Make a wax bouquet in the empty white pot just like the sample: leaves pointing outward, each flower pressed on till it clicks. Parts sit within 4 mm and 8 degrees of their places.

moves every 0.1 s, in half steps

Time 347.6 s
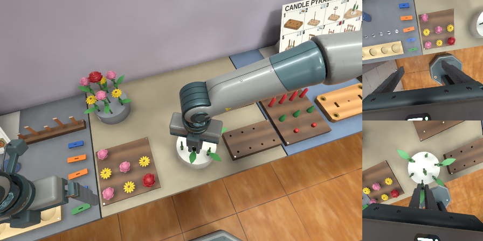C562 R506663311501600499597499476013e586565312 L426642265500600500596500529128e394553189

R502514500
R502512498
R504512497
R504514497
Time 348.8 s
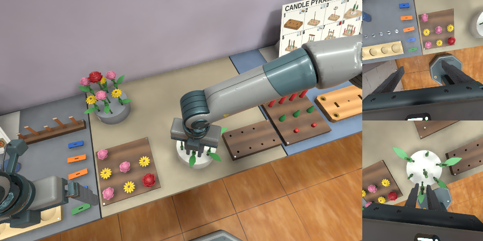C562 R506670311500600499597500476026e584568313 L426642265500600500596500529128e394554189

hold
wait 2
R504480497
R504458497
R504422499
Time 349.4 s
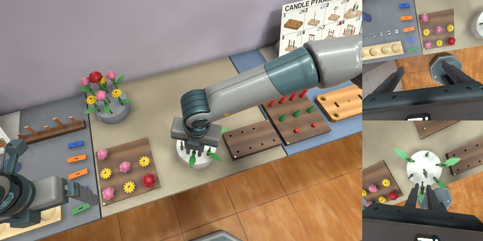C562 R506669311500600499597500476026e585567313 L426642265500600500596500529128e394554189

R504396501500496500500
R514384514500486498500
R525390529500470498500
R545418556500448498500
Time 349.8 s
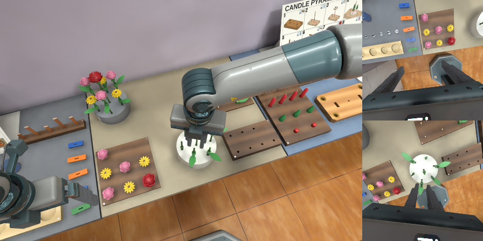C562 R508652313500600500598500482026e589561310 L426642265500600500596500529128e394554189

R563452581500428500504
R578490599500412500500
R586518612500402500500e574566533
R588540614500396500500
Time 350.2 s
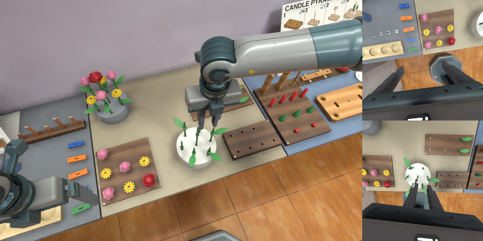C562 R518647327500600499597500524030e601567313 L426642265500600500596500529128e394554189

R588554612502394500500
R586564610502394500500
R584570608502394500500
R583572607502394500500
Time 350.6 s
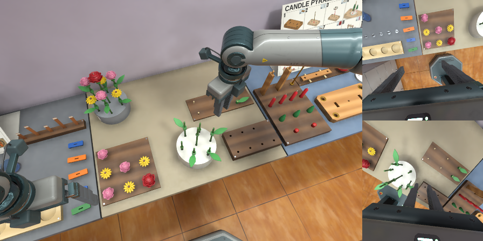C562 R531657345500600499568500573030e611580318 L426642265500600500596500529128e394554189

R583576605502392500500e535576519
R581580603502392500500e529572516
R578584601502392500500
R576588600502396500500
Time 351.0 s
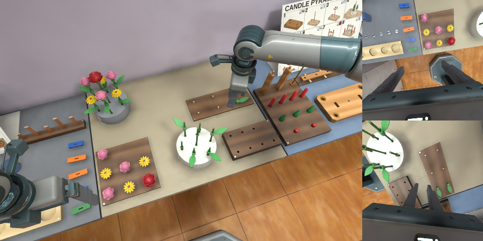C562 R544669362500600500516500599030e618592320 L426642265500600500596500529128e394554189

R573592594502404500500
R563594579502424500500
R550590563502448500500
R532574540502470500500
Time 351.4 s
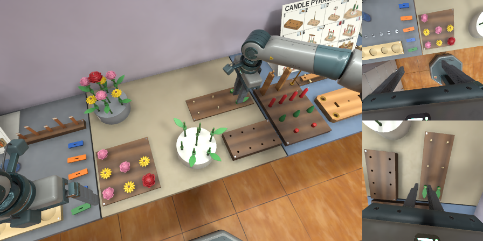C562 R554684375500600500471500596030e620603322 L426642265500600500596500529128e394554189

R518556522
R507536507
R502522502
hold
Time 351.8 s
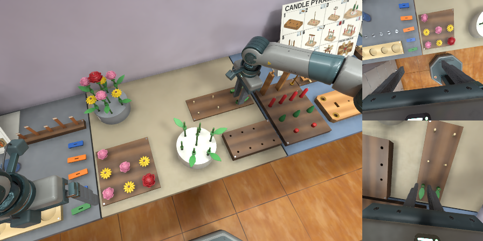C562 R556692378500600500466500594030e619608323 L426642265500600500596500529128e394554189

hold
hold
hold
R502500498
R502502500500502500500
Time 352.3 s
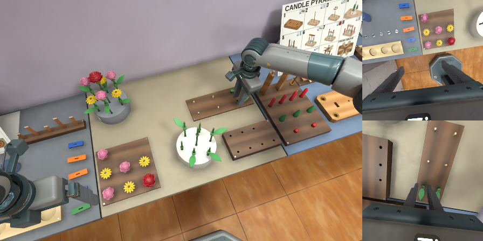C562 R556693378500600500466500594030e619608323 L426642265500600500596500529128e394554189

R502506500500506500500
R502510502
R502510500500508500500
R502510502
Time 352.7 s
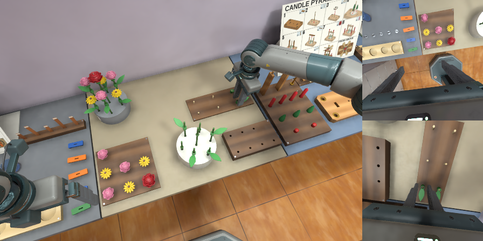C562 R556694378501600500469500595030e619609323 L426642265500600500596500529128e394554189

R502510500
R502510500
R502512500
R502512500
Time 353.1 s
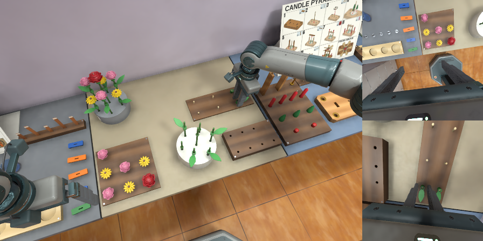C562 R556696379501600500470500595030e619610323 L426642265500600500596500529128e394554189

R502512498
hold
hold
hold
hold
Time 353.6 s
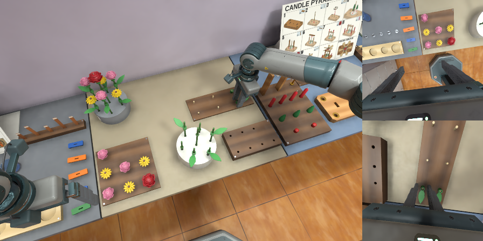C562 R556698378501600500470500595030e619611323 L426642265500600500596500529128e394554189

R500498498500502502479
R500494498
R500480498
R499458496
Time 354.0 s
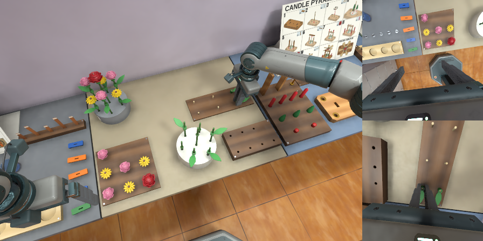C562 R556696379500600500471500596013e619611323 L426642265500600500596500529128e394554189

R488430486500492500500e494464499
R473408472500478500496e490446498
R448398451498458500500e483444497
R431402434498440500500e473446498
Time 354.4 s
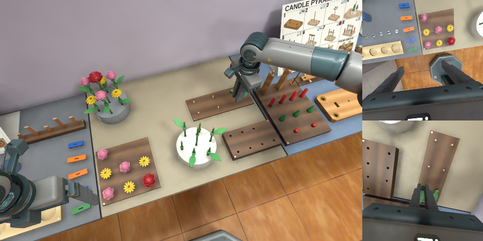C562 R553685375500600500462499592013e619603322 L426642265500600500596500529128e394554189

R414412418498428500500
R405422411500424500500
R400430406500422500500
R398436402500422500500
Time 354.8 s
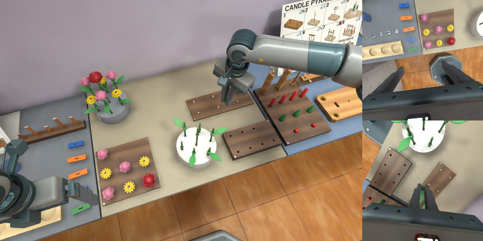C562 R536671361500600500425500567013e614596322 L426642265500600500596500529128e394554189

R396440401500420500500
R398444402498424500500
R405454409498436500500
R417462422498454500500e433474498
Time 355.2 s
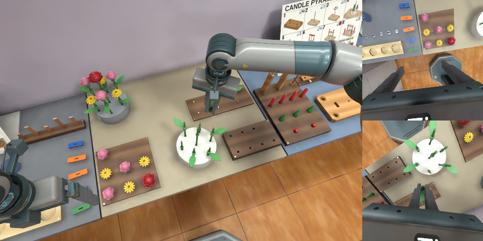C562 R520663346500600500405500533013e604592323 L426642265500600500596500529128e394554189

R440480440500472500500e447482498
R459494458
R480506477
R492508489
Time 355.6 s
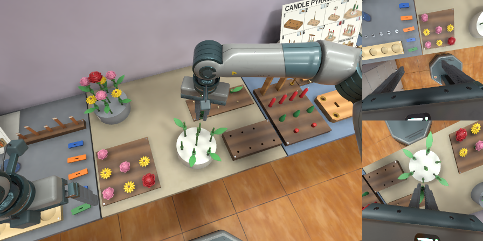C562 R513662340500600500403500524013e597589322 L426642265500600500596500529128e394554189

R499506496
hold
hold
R502500498
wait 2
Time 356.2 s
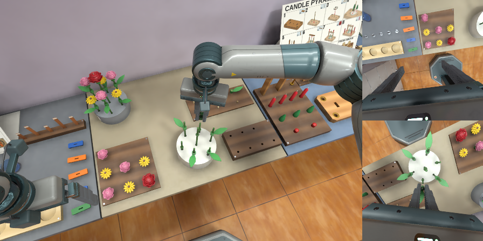C562 R513663339500600500403500524013e597590322 L426642265500600500596500529128e394554189

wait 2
R501502496500498500500
R501506494500496500500
R500508490
R500510490500494500500
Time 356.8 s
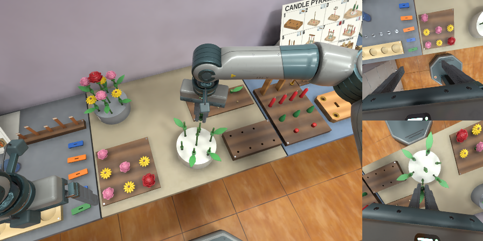C562 R513663339500600500403500523013e596590323 L426642265500600500596500529128e394554189

R498510490
R499512492500494500500
R501512494
R501512496
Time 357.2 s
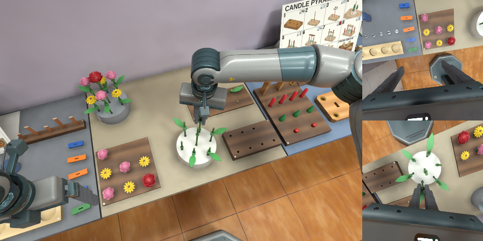C562 R512666338500600500402500520013e596591323 L426642265500600500596500529128e394554189

R504514497
R504514497
R504514497
R502514498
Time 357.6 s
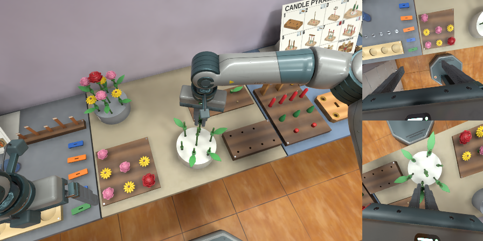C562 R512668337500600500402500520013e596593323 L426642265500600500596500529128e394554189

R502514500
R502514500
R502514498
R502514498
